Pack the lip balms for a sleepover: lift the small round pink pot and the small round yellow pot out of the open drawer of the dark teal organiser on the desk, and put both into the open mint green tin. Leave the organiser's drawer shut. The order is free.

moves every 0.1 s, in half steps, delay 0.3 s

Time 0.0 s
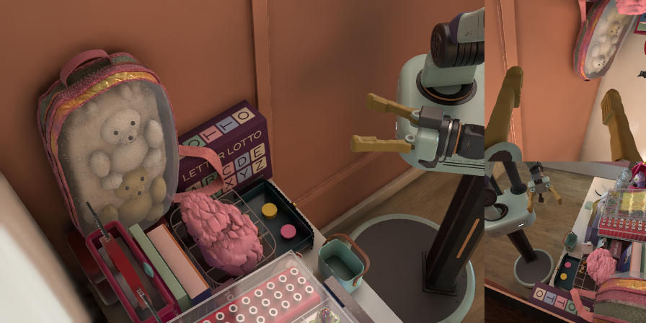C553 R536686411407507536464486408100e589639419

hold
R498502502498502500500
R493508503494504499496
R489516506486510498500
R483524507476518496493
R478530509470522495500
R476534510470522495497
R478534511470522495500
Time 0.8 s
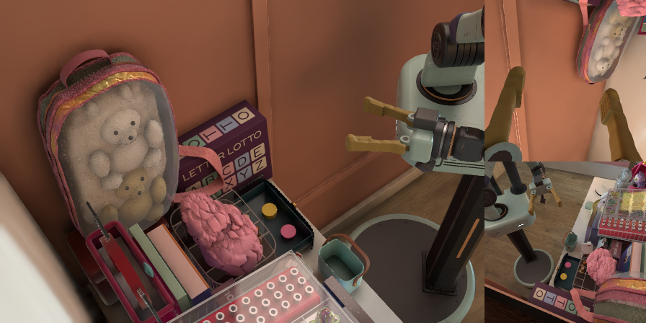C553 R534689412410512542457478413093e587640418

R478534511469524493500
R478534511469524493500
R476534508469524493494
R478534509468522495500
R478532509470522495500
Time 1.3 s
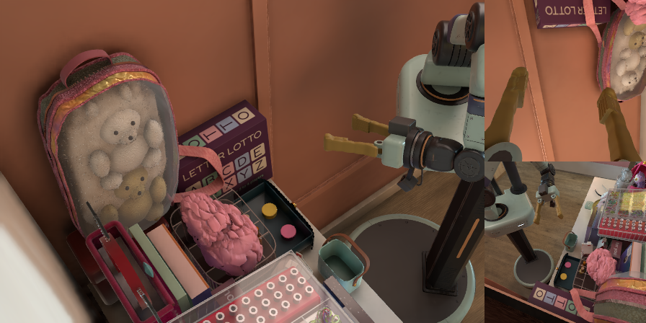C553 R528698415422530554438459433090e580642416

R478532509470522495500
R478534509468522495495
R478534509468522495500
R477532506470522495497
R477532506470522495500
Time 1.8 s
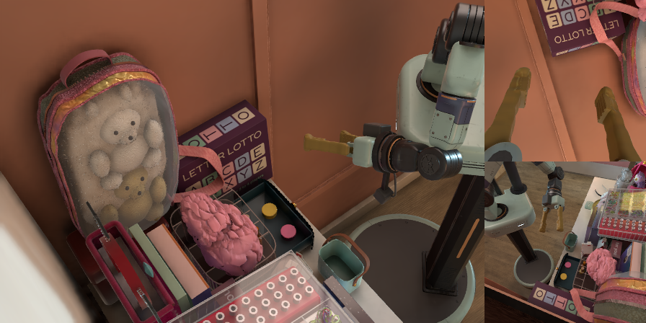C553 R522707417436549559424448461079e573643417

R479534507468522495497
R479534507468522495500
R479534507470522495497
R477532506470524495500
R477532506468524495497
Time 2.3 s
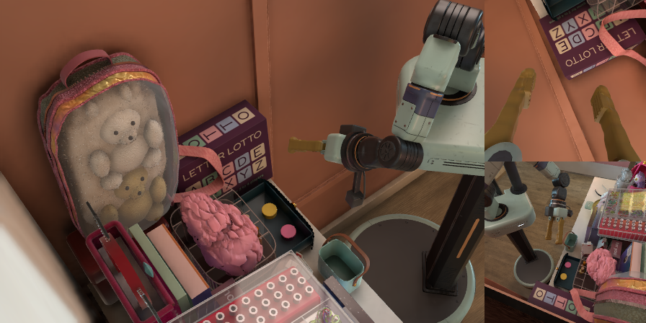C553 R516716418451568554417445493073e566643420

R477532506468522495500
R479534507468522495497
R479532507468522495500
R477532504470522495497
R477532504470522495500
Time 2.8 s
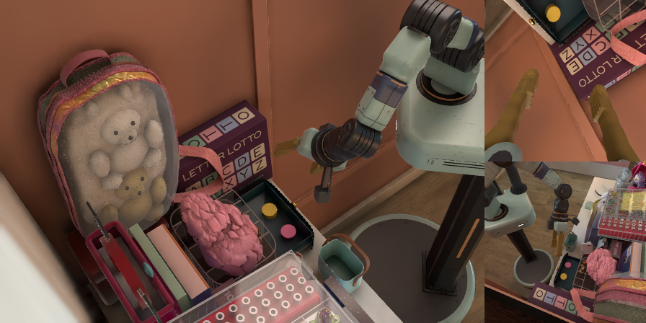C553 R509724420465584542416452525064e559645424

R477532504470524495497
R479532505468524495500
R477532504468522495497
R477530506470522495500
R475530504470524497497
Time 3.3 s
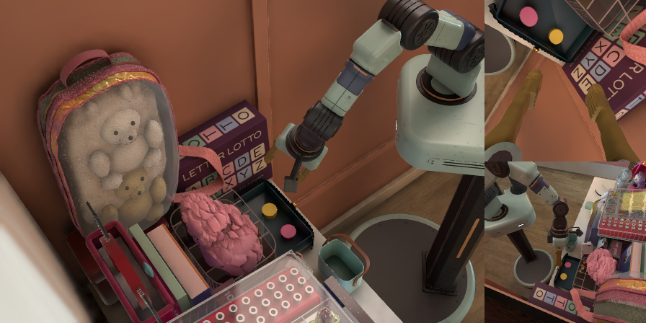C553 R503733421477594524423468554058e552647429

R475532504470524497500
R477532504470522495500
R479546505472520495500
R481570503476518496500
R488572502484514497500
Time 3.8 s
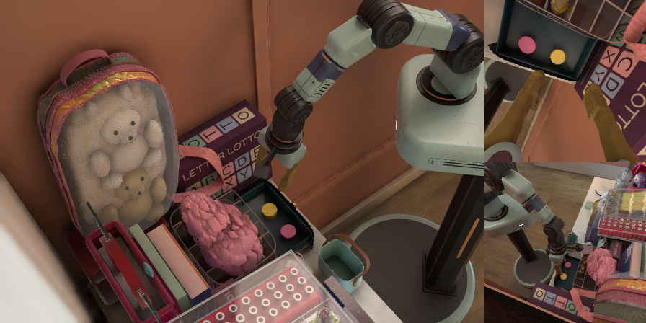C553 R497742422484599501435489576052e544652436

R494556501492506501497
R498532500498500502497
R500514500500500502497
R502502500500500500500
hold
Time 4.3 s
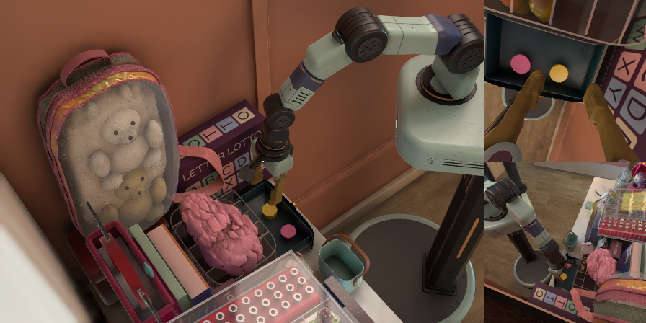C553 R494756423486598490443500582049e538663438

hold
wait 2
R502518498
R503538496
R505562495
R505574493
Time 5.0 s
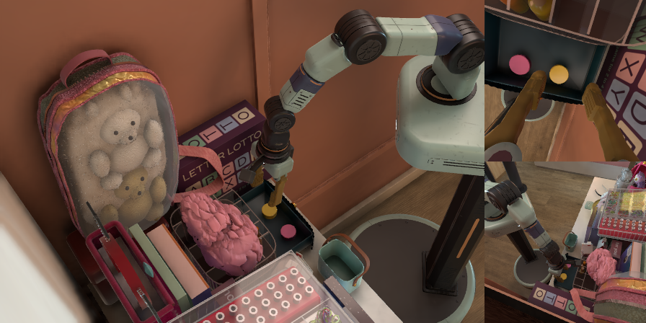C553 R494757423486598490443500582049e537664438

R503566496
R500546498
R502522500
hold
hold
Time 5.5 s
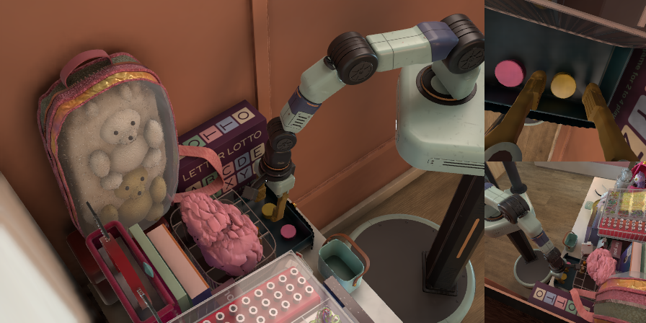C553 R495773421486599490443500582049e535676437

R500500500500500500460
R498500500500500500460
R500500502500500500460
hold
R500500500500500500465
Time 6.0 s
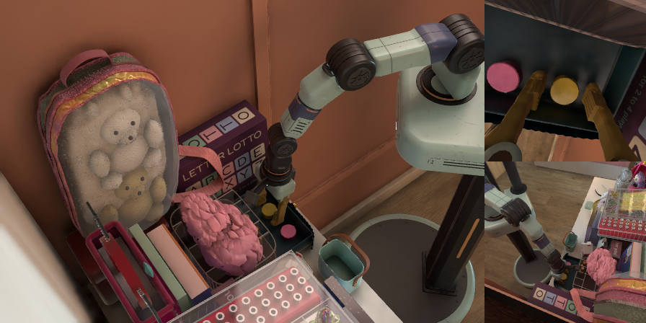C553 R495774421486599490443500582049e535677436

hold
R500500500
hold
hold
hold
hold
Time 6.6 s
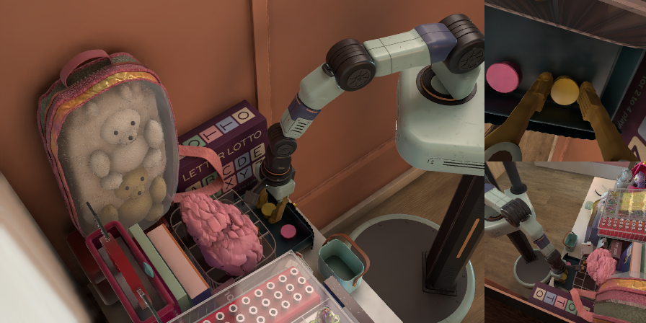C553 R495774421486599490443500582033e535677437

R500486500
R500466500
R500438500
R502418498
R517412485
R532420465
R550448443
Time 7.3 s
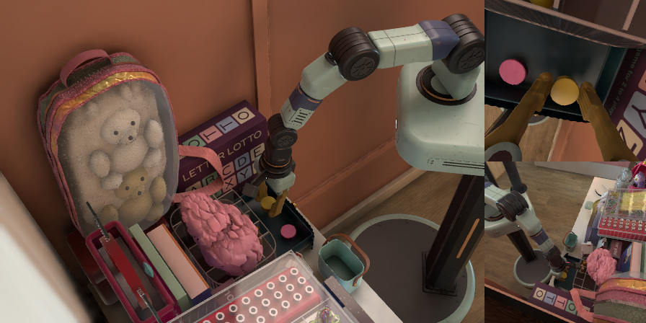C553 R495763421485598490443500582033e537667437

R565476428
R572494421
R572498421498502500500
R572500421
R572500421
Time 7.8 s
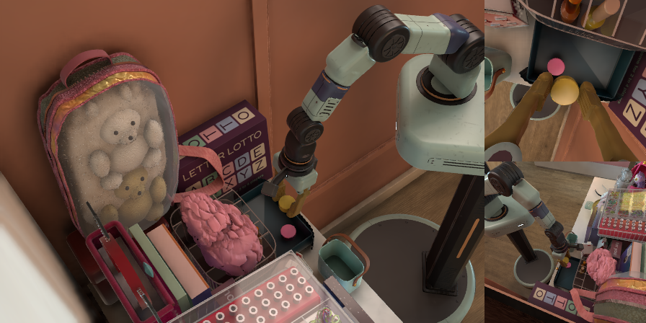C553 R508751407485598491443499582033e546654429

R570500422
R567500428499500496500
R552500444
R532500463
R517500483498502500500
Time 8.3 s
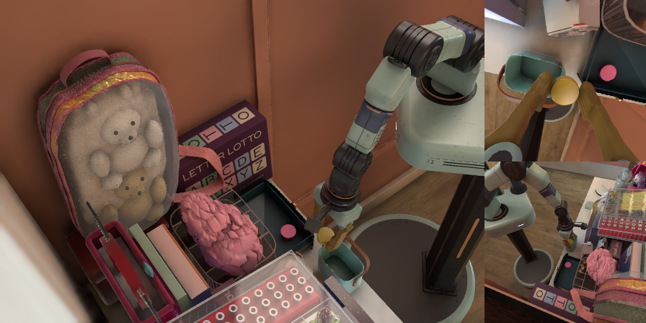C553 R526751387485598491444499583033e557654417

hold
R500500500498500500500
hold
hold
hold
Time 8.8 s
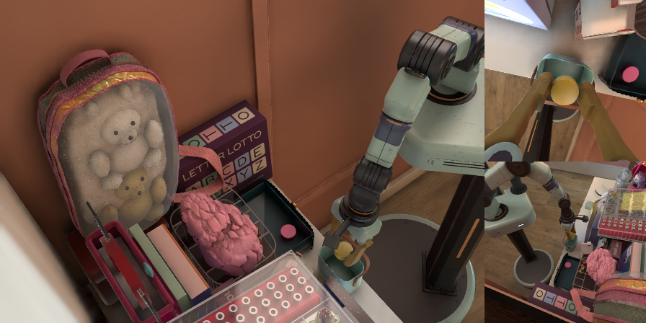C553 R531751382486598490444500583033e559654415

R498516502500498500500
R495534503
R495556503500498500500
R498574502
R500582500
R500578500500500502500
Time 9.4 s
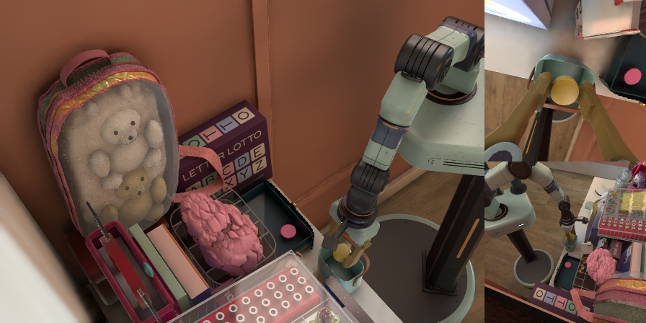C553 R530756383486599490444501583033e557659413

R500560500
R500540500
R500518500
R500504500
hold
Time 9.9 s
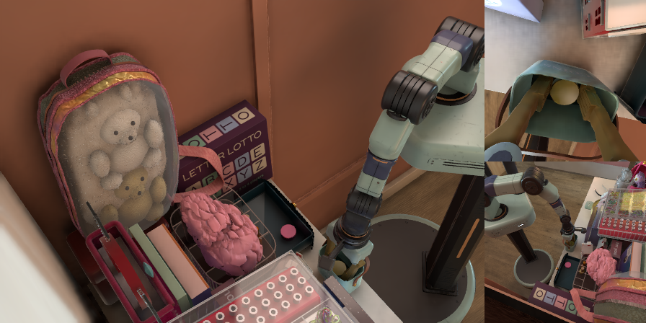C553 R530774383486598490443500582033e554673409

hold
R500500502500500498510
R500500502500500498508
hold
hold
hold
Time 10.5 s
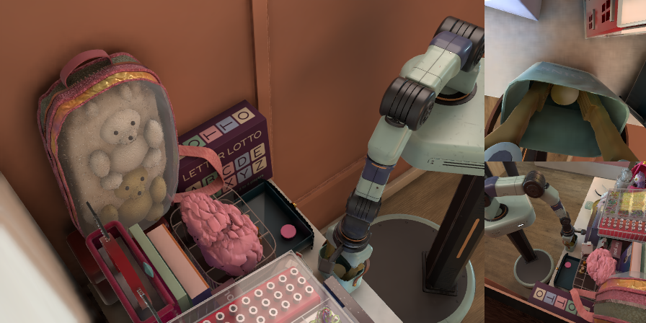C553 R530776383486599490443500582033e554674409

hold
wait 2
R502482500
R502460500
R500426500
R497404504500500500503
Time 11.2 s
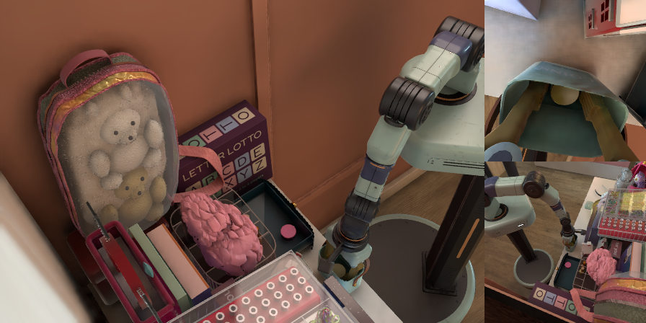C553 R530775383486599490443500582041e554673409

R483400517500500500503
R466416535500500500505
R444456558
R427494575502500500506
R419514584
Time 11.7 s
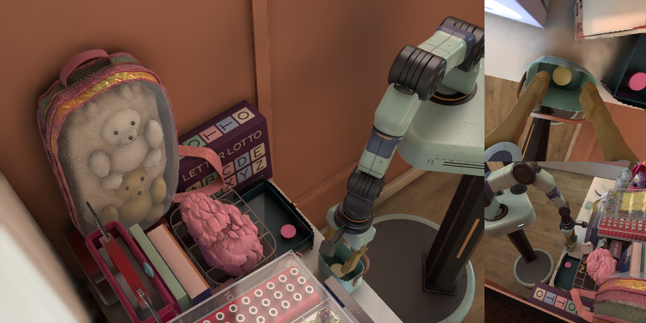C553 R528755385486598490443500582041e556655416

R422518582
R441514565
R460510544
R480504523
hold
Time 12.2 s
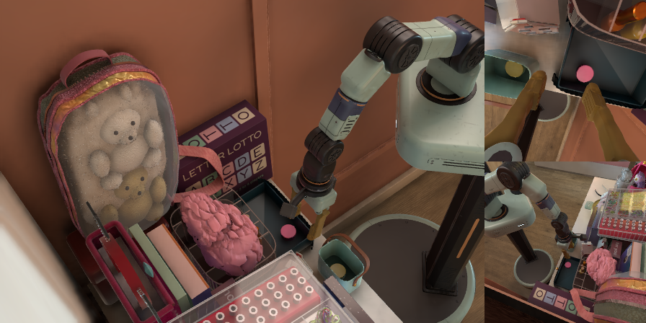C553 R510754403487599490443501582048e545657428

hold
hold
R498512500
R498526500
R496546499
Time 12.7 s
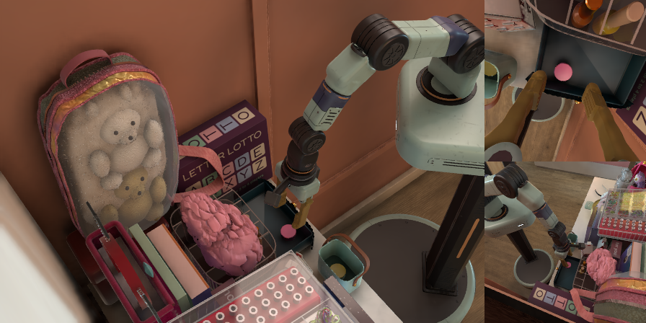C553 R506754407486599490443500582048e544658429

R496564499
R496570499
R498562500
R500546500
R502530500
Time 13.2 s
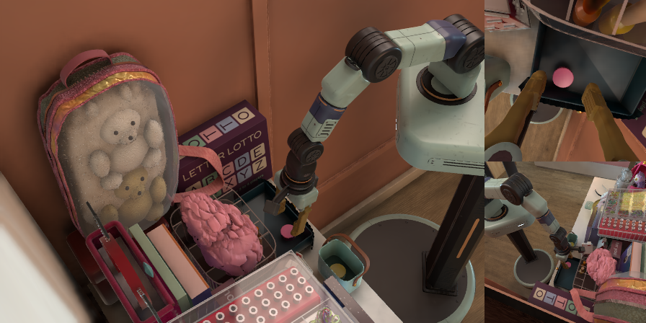C553 R505766407486599491443500582048e540668427

hold
R500504500
hold
R500500500500500500460
R500498500500500500460
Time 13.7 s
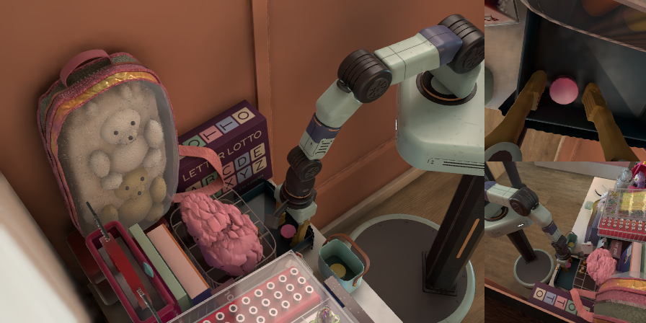C553 R505774407486599490443500582048e539674426

R500498500500500500460
hold
R500500502
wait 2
R500500500
R500500500500500500460
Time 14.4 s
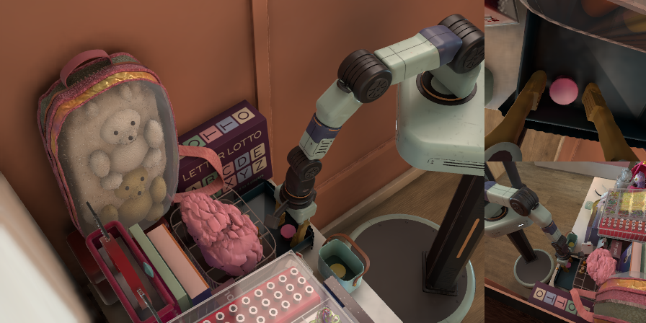C553 R505774407486599490443500582048e539674427

R500500500500500500490
R500500500500500500490
R500500500500500500490
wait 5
R500482500
R500462500
R500430500
R504408499
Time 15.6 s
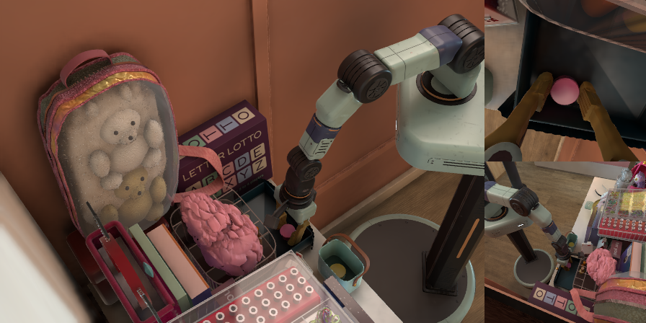C553 R505774407486599491443500582033e539673427

R521406483
R541422462
R563454439
R575484425
R582500420
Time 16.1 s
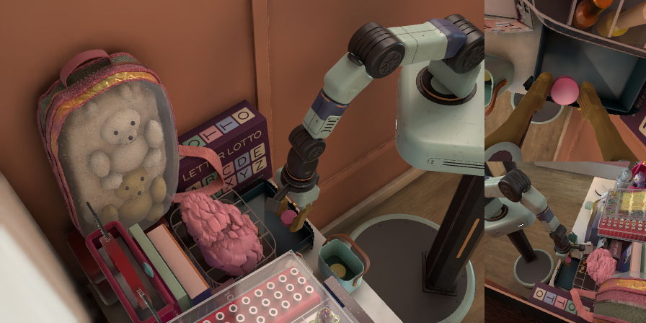C553 R508754405485598490443499582033e546656427

R579502424496500497500
R562502441
R541502462
R519500481
R507500493500500500500
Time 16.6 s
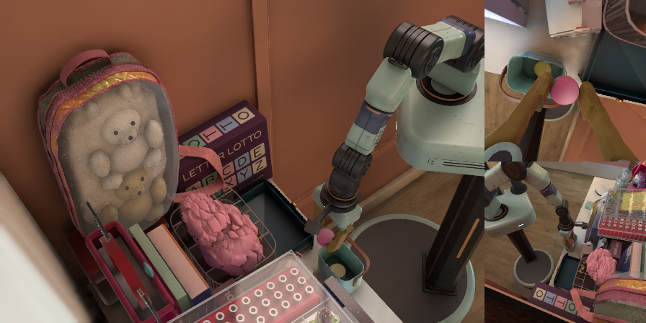C553 R527751387485598491443499582033e557653416

hold
hold
hold
R498512502
R496528501500498500500
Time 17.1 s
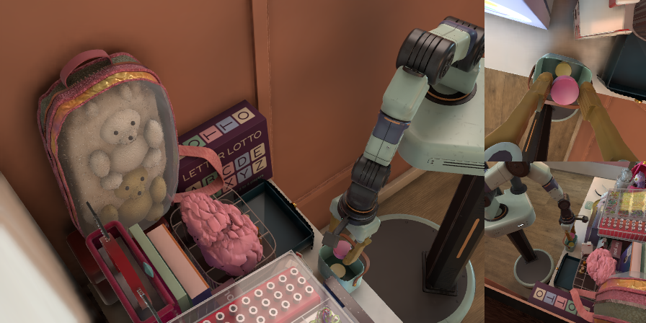C553 R530751383486598490443500582033e559654415

R496548501
R496564501
R498570500
R500566500
R502550500
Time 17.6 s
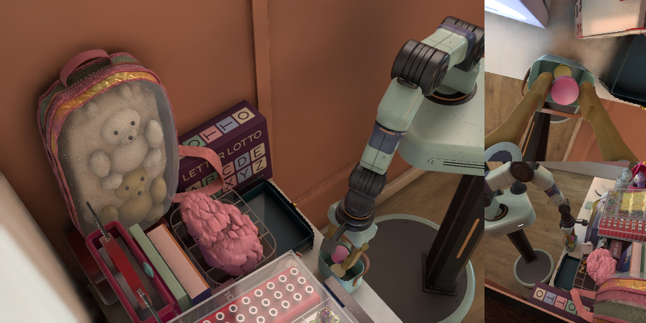C553 R530760383486599490443500582033e556661413

R502532502
R500514500
hold
hold
R500500500500500500510
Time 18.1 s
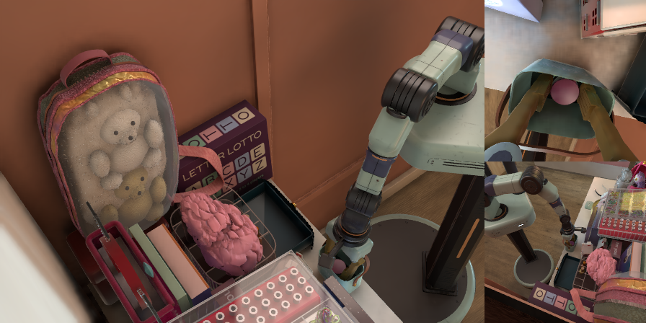C553 R530772383486598490443500582033e554670410

R500500500500500500508
hold
hold
hold
hold
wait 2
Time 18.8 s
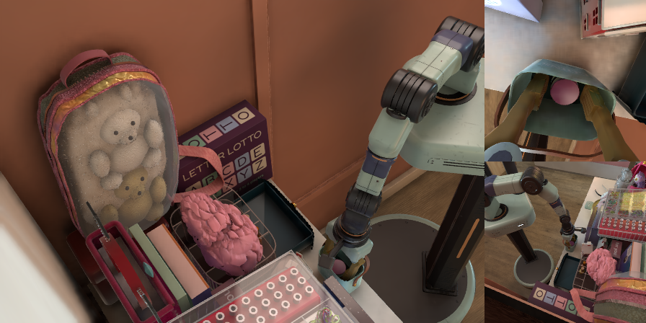C553 R530772383486598490443500582041e555670410

R500486502
R500466500
R500438500
R500418502
R495410515496500501500
R489416533491500507500
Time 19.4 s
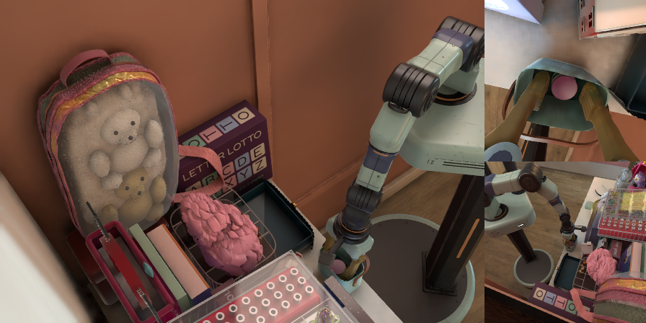C553 R530765383486598490443500582041e556664411

R476452561486500514500
R471492580479498519500
R469512592480498525500
R464516597485502532500
R455516602486504536500
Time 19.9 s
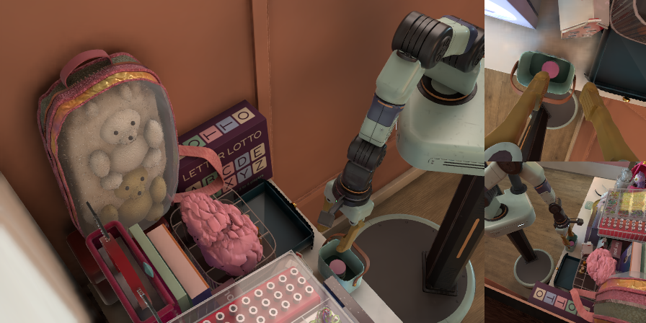C553 R526750394477595479442504581041e556648423

R461518599484504534500
R466528586483502532500
R470544570483502532500
R476562545483502530500
R482572523486502526500
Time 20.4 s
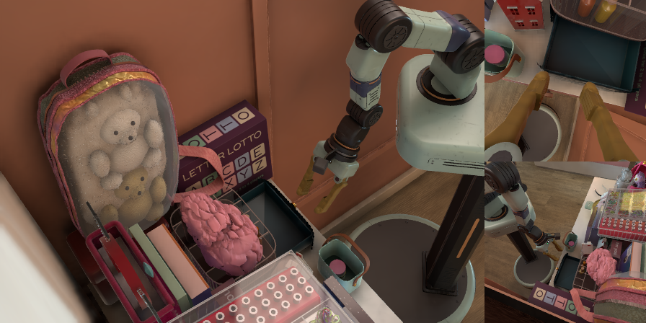C553 R516755418453581465442501581041e541656438

R489564508489502518500
R495544503492502511500
R500522502497502506500
R502506500500500502500
hold
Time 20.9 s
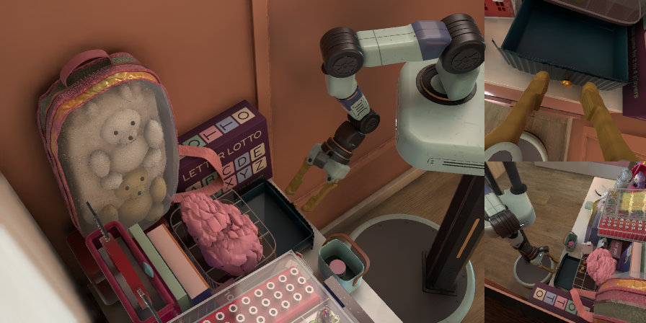C553 R512770424438565456443500582041e532683449

R500500500
hold
R492500497
R482500489
R467500476
R451500466
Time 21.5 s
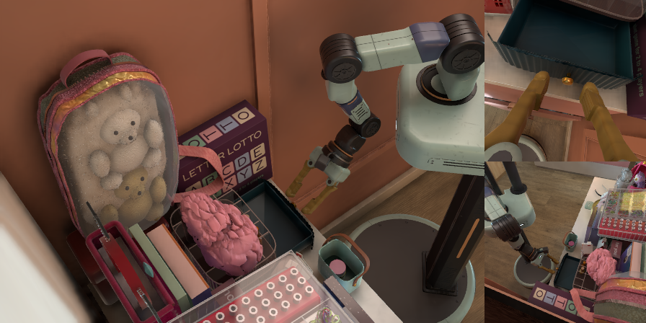C553 R512771424437564456443500582041e532684448

R440498458
R434498455
R436498457
R442498460
R455498468
